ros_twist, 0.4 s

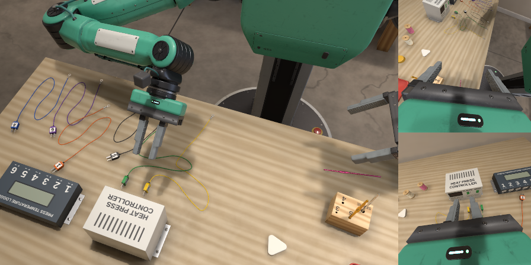R 545 -274 142, 81 -6 -59, -7 -100 1, 26. L 412 141 189, 8 -74 -67, -99 -13 2, 110. Base. Camera 882 -64 814, -52 -14 -84, -27 96 0

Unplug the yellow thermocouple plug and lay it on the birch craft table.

finished: true
